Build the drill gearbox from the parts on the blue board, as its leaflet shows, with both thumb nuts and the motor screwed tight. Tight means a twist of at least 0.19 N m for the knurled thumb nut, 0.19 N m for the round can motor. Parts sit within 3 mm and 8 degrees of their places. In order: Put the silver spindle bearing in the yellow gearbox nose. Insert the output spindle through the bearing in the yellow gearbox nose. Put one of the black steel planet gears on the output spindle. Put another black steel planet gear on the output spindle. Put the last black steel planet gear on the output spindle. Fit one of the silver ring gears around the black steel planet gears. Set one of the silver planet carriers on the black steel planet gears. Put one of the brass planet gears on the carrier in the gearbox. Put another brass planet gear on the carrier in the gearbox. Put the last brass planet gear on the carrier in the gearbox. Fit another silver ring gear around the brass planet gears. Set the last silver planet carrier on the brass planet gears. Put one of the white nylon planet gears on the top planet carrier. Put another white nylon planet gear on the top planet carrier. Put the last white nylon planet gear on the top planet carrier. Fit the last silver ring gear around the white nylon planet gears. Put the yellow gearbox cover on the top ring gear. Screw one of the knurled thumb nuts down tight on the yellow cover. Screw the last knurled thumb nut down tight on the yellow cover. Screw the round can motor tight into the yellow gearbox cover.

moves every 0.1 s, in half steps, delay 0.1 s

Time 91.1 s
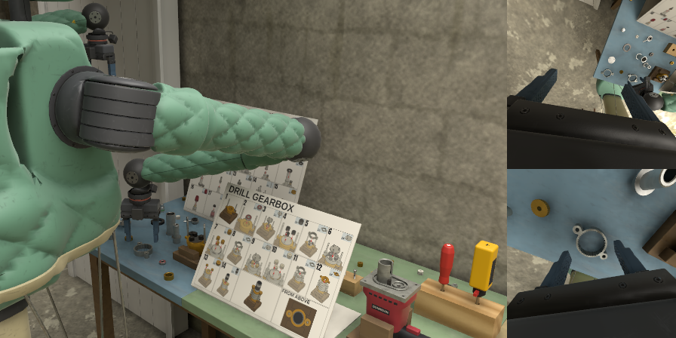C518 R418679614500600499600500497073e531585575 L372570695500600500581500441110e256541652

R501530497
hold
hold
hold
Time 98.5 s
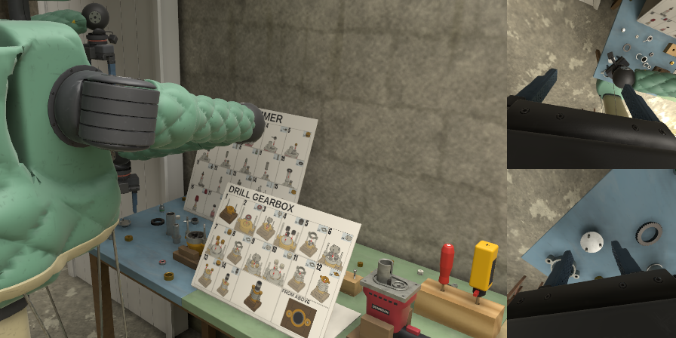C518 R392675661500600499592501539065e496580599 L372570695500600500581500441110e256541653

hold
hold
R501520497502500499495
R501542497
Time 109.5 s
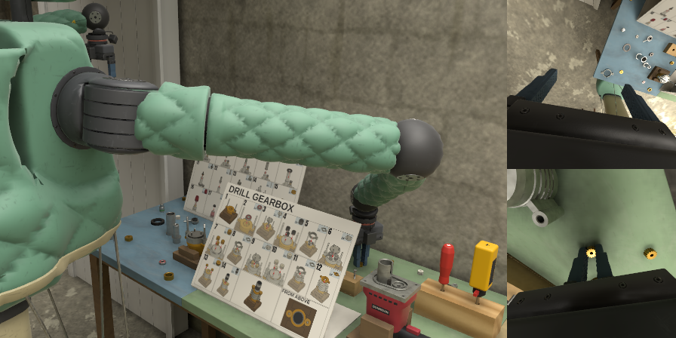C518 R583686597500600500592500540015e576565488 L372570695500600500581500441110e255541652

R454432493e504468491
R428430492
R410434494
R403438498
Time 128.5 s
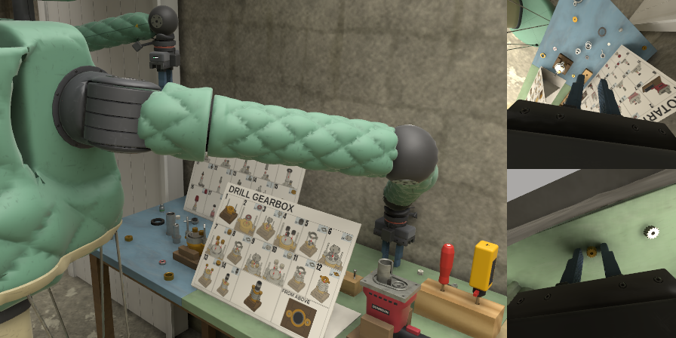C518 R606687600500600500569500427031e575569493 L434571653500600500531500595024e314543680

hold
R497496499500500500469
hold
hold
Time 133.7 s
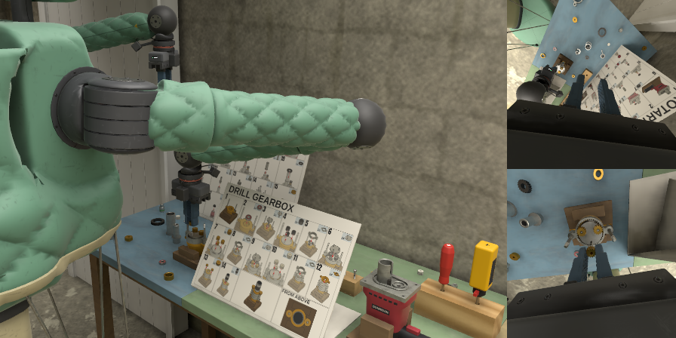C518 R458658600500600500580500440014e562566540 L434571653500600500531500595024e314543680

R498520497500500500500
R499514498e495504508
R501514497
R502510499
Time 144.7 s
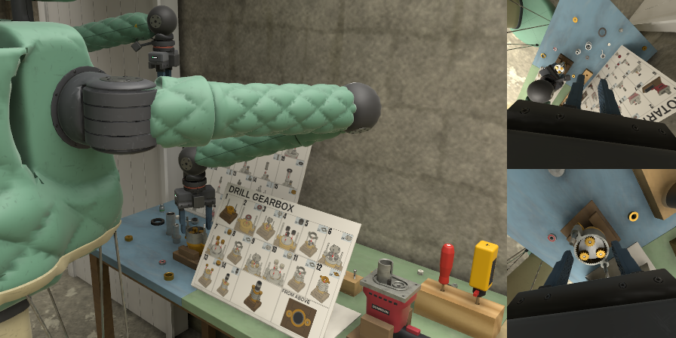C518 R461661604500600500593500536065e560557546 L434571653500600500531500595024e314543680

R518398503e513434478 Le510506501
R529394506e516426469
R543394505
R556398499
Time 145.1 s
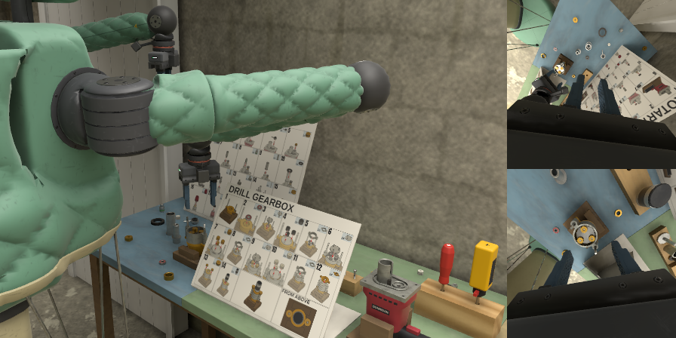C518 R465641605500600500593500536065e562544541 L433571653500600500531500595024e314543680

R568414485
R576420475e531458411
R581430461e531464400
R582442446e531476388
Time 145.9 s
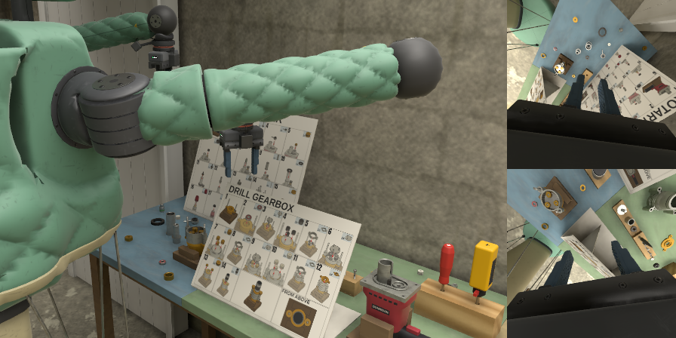C518 R496614589500600501593500536065e574528499 L434571652500600500531500595024e314543680

R573478416e506514370
R575480415e500518367
R571484413e494526366
R569488412500498500500e484528369
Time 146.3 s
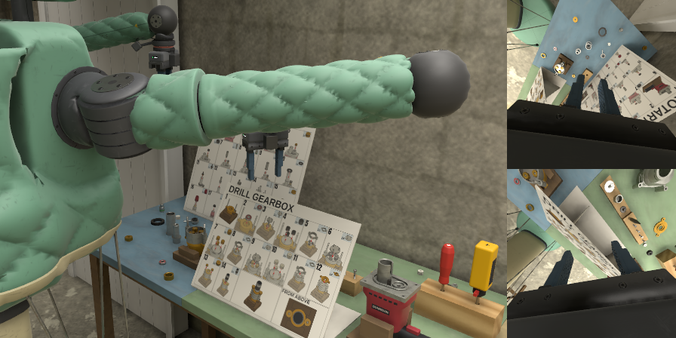C518 R512610572500600501593500536065e576530469 L434571652500600500531500595024e314543680

R568492410
R566496411
R565500410
R564504408
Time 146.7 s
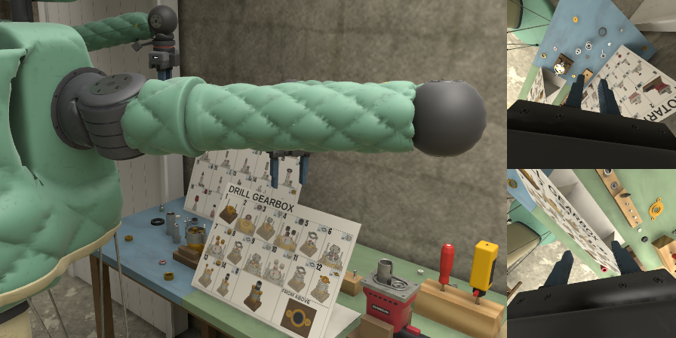C518 R526609554499600501593500537065e571538439 L434571652500600500531500595024e314543680

R562508409
R560512406497498499500
R557518408
R557522408
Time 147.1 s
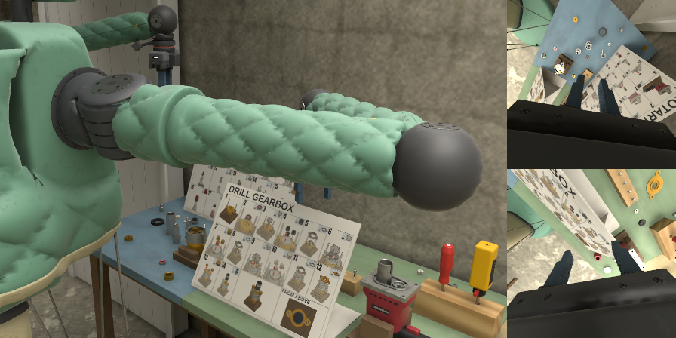C518 R539612534499600500592501538065e560549412 L434571652500600500531500595024e314543680

R557526408e435542411 L497498499
R554532407e432544415
R549538410e434536425
R546546409e435530434
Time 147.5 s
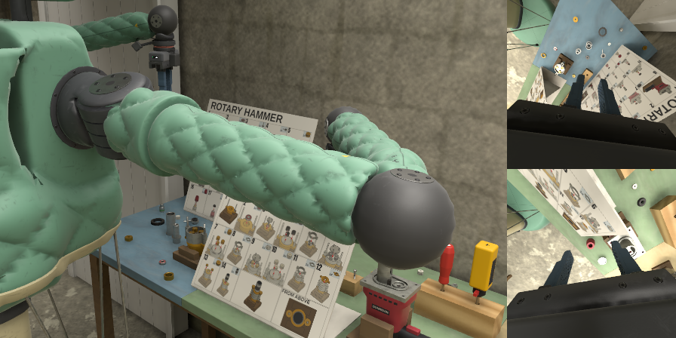C518 R551618515499600500592501538065e545558391 L434571652500600500531500595024e314543680

R544550413499498498500e438524439
R540556415e440520447
R537560417e446516457
R534564421
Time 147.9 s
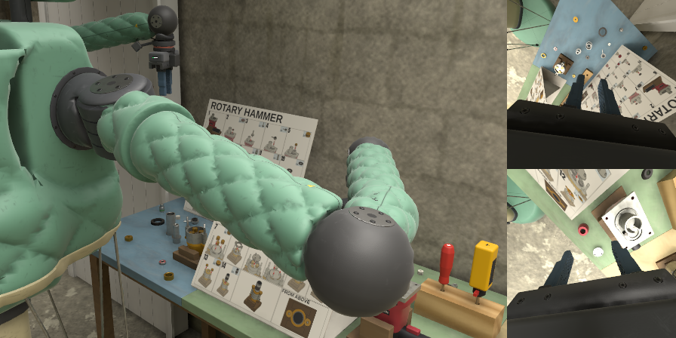C518 R560630498499600500592500539065e529564377 L434571652500600500531500595024e314543680

R533574422
R528576427e464506475
R526582431e470506478
R523584437e481506488
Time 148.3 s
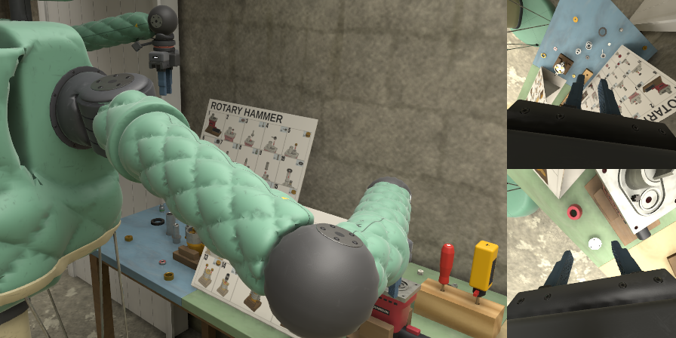C518 R567646482499600500592500539065e518566369 L434571652500600500531500595024e314543680

R519592442e491500493
R515594451e500502500
R510592462e521486511
R505576478e545460524
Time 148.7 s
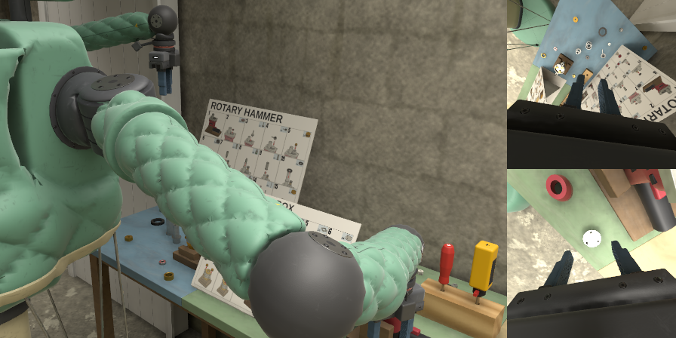C518 R572666471500600500592500539065e515567366 L434571652500600500531500595024e314543680

R501552490e549454527
R498522497
hold
hold
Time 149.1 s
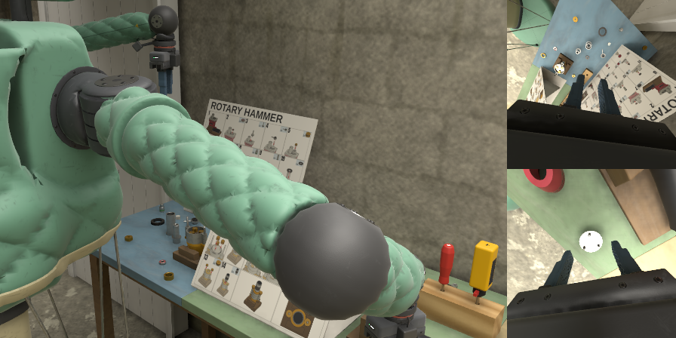C518 R572675468500600500592500539065e521560370 L434571652500600500531500595024e314543680

hold
hold
R498496501500498500500
R497496502
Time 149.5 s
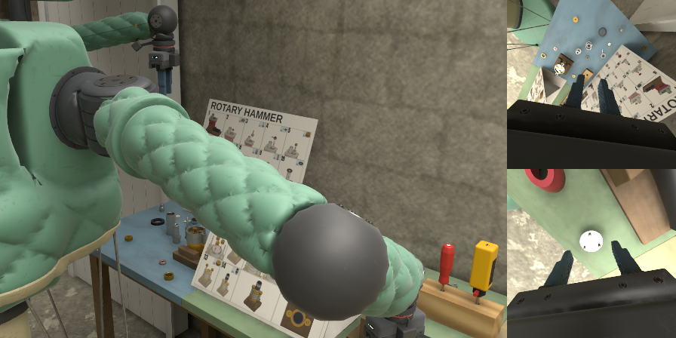C518 R572675468500600500592500539065e521560369 L434571652500600500531500595024e314543680

hold
hold
hold
R497520499500500500495e530482519
R499542498e548474534
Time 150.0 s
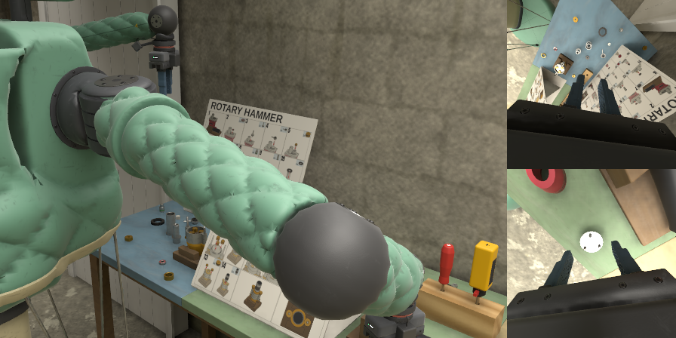C518 R572675469500600500592500540065e521560370 L434571652500600500531500595024e314543680

R500546500e554470540
R500532500e547468535
R497516499e532480525
Re513496511
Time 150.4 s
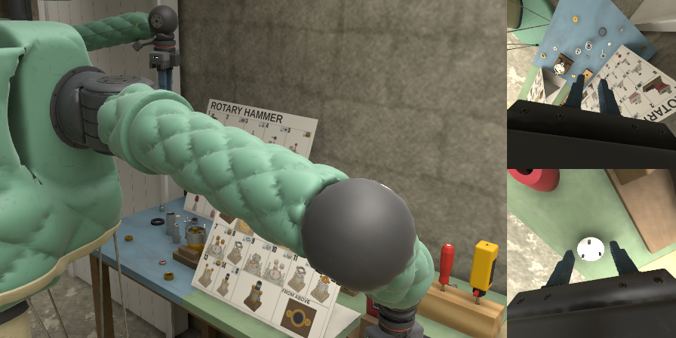C518 R572684469500600500592501540060e529554376 L434571652500600500531500595024e314543680

hold
hold
hold
R498498501
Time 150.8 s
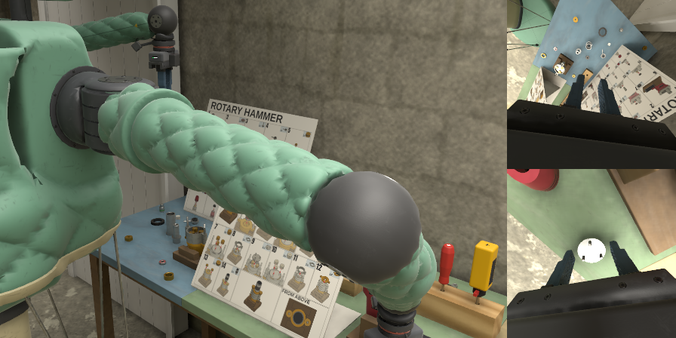C518 R572684468500600500592500540060e530554376 L434571652500600500531500595024e314543680

hold
hold
hold
hold
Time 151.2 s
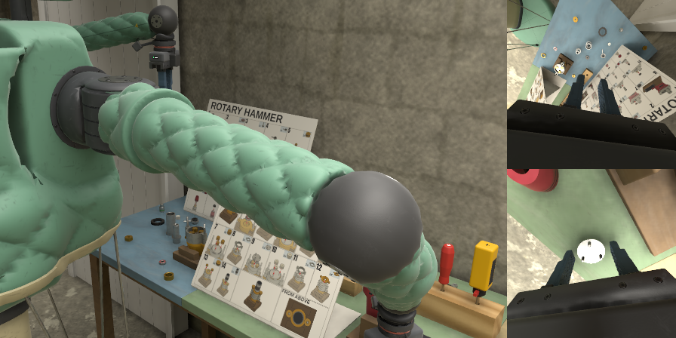C518 R572684469500600500592500540060e530554376 L434571652500600500531500595024e314543680

hold
hold
R497496499
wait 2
R497496499502500499460
R497496499502500499460
R497498499500500500460
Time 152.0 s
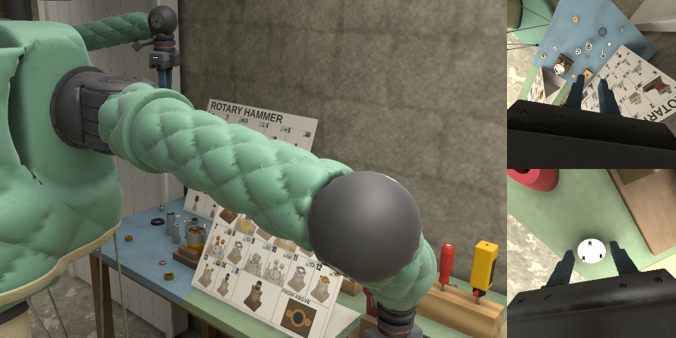C518 R572684469500600500592500540060e530554376 L434571652500600500531500595024e314543680

R497498499500500500460
R497498499500500500490
R499498498500500500490
R497480502500500500490e510490508
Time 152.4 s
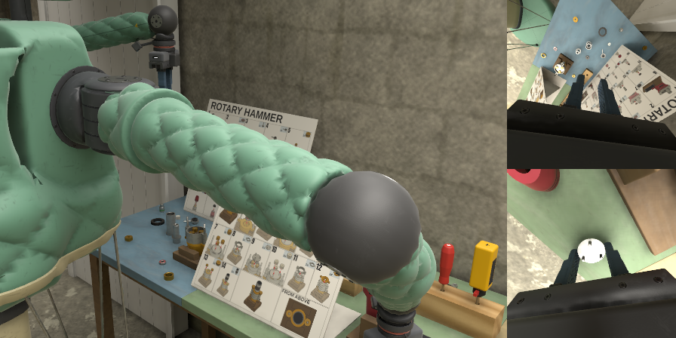C518 R572684469500600500592500540043e530554376 L434571652500600500531500595024e314543680

R493452511e507474503
R484424528e497476495
R474410546e496494498
R469406561e505500504
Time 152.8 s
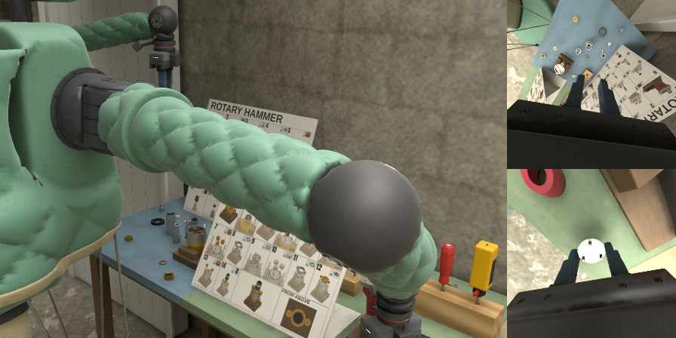C518 R571677471500600500592500540043e529550375 L434571652500600500531500595024e314543680

R465412566e515502514
R464418568e521506520
R463418571e526510524
R462418572e532510530
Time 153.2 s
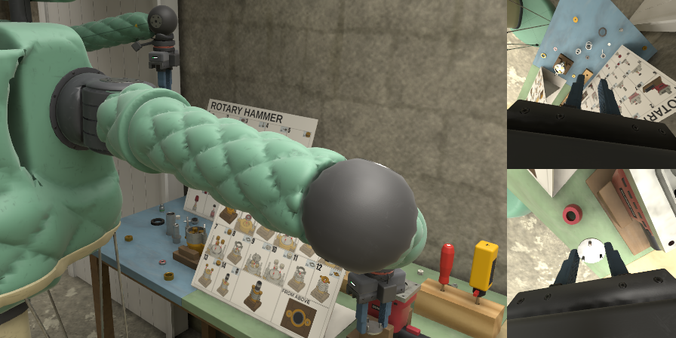C518 R564658484500600500592500540043e529550375 L434571652500600500531500595024e314543680

R458420574
R456420578
R456422578
R458426577
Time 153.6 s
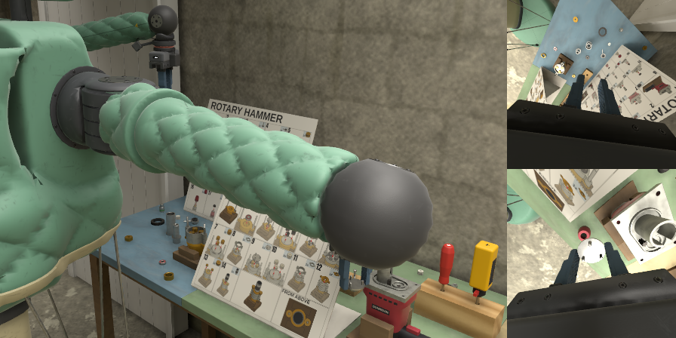C518 R556642500500600500592500540043e535551380 L434571652500600500531500595024e314543680

R456428578
R452430580500500500500
R451432581
R447434583
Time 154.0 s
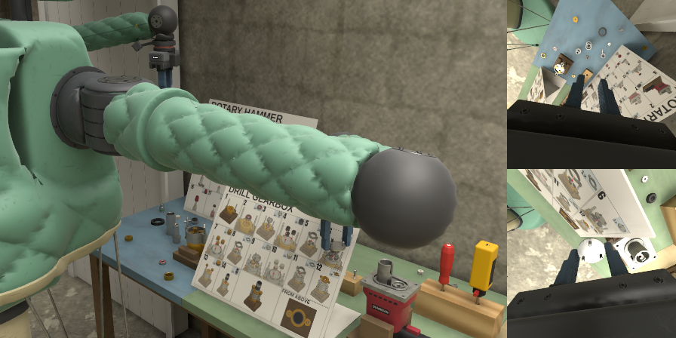C518 R548628516500600500592500540043e545551391 L434571652500600500531500595024e314543680

R446440584
R443446583
R438450586
R436456587e564482625 Le507504500
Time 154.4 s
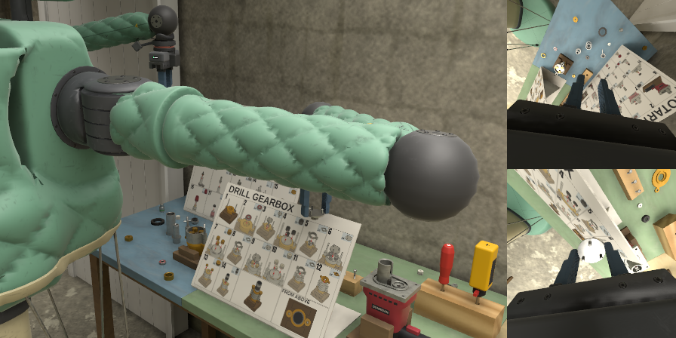C518 R537616533500600500592500540043e558549409 L434571652500600500531500595024e314543680

R433464587e559478633
R427472588e555478642
R421482587e549480643
R419490583e539480647
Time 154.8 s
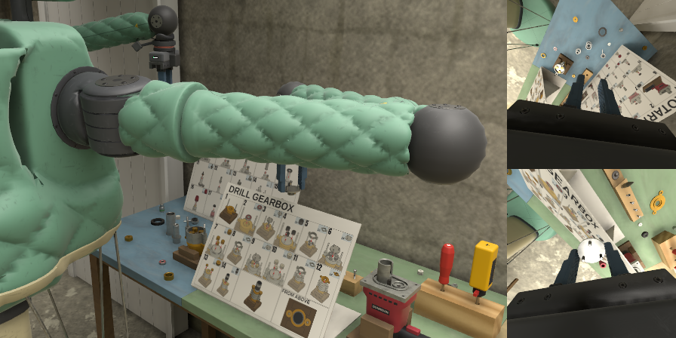C518 R524609552500600500592500540043e570545435 L434571652500600500531500595024e314543680

R420494581e530484647
R415498579e523488654
R414504575e516494647
R409506573e507496655
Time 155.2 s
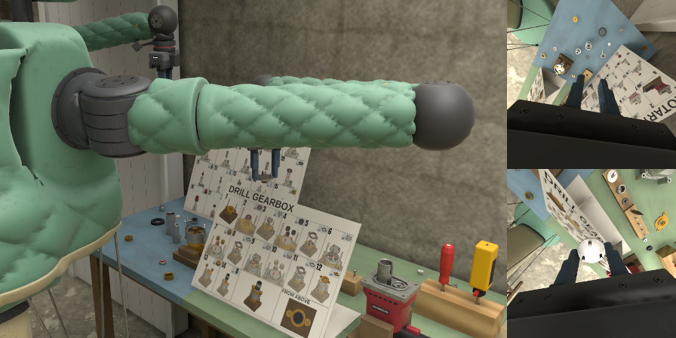C518 R508608569500600500592500539043e576542464 L434571652500600500531500595024e314543680

R407506570e497498654
R406510568e490502651
R407514567e483506646
R412520562e476512635
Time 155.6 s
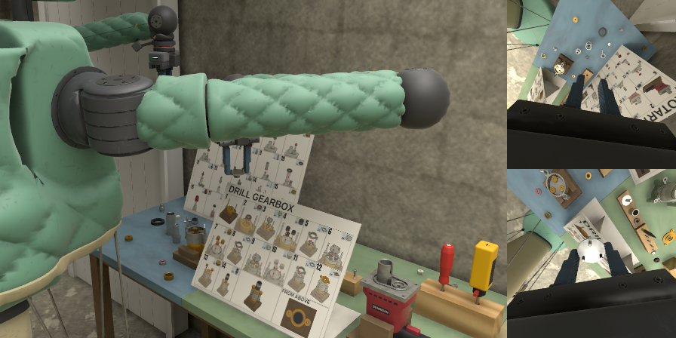C518 R489611584500600500592500540043e576541495 L434571652500600500531500595024e314543680

R411536558e472522631
R420552553
R427568546
R443586534
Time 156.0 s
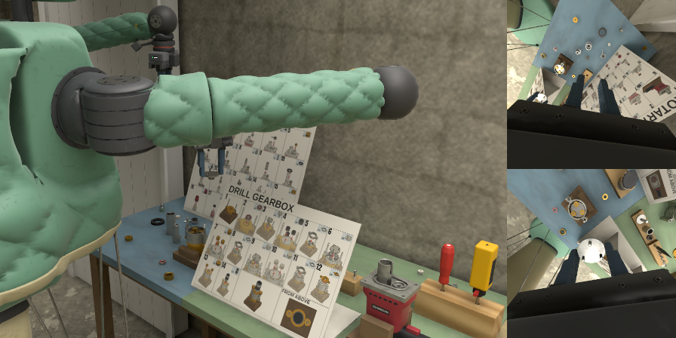C518 R471618597500600500592500540043e570544522 L434571653500600500531500595024e314543680

R456598524
R472604515e477564544
R484608508
R490602503
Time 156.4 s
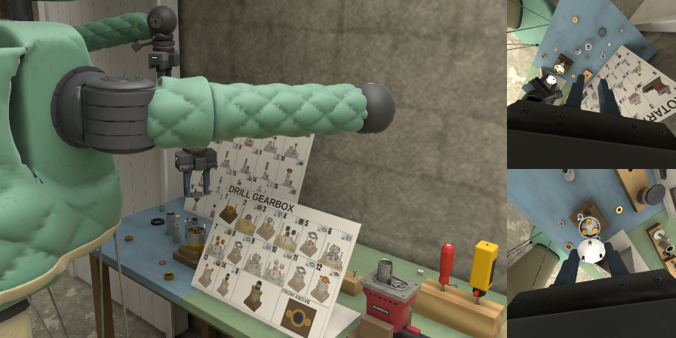C518 R462638603500600500592500540043e565556536 L434571653500600500531500595024e314543680

R496584500
R498558497
R501526497
hold
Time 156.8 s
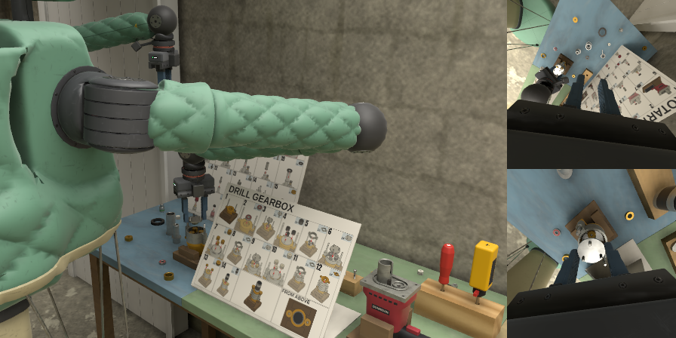C518 R460656604500600500592500540043e562568539 L434571653500600500531500595024e314543680

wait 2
R501498497
hold
R504500495
hold
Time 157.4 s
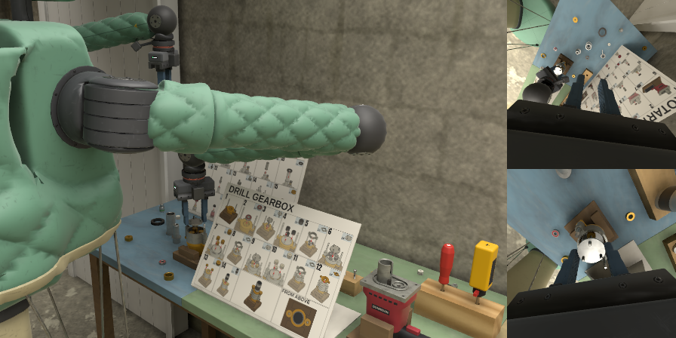C518 R460657604500600500592500540043e562568538 L434571653500600500531500595024e314543680

hold
hold
R501508497
R501516497500498500500
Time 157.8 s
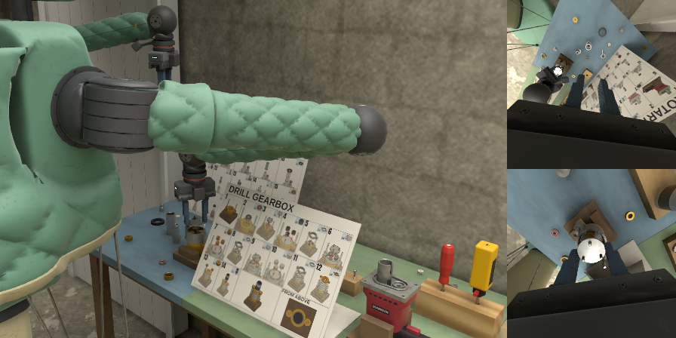C518 R461657603500600500592500540043e562568538 L434571653500600500531500595024e314543680

R501518497
R501512497
R501512497e496506505
R501514497e496506505
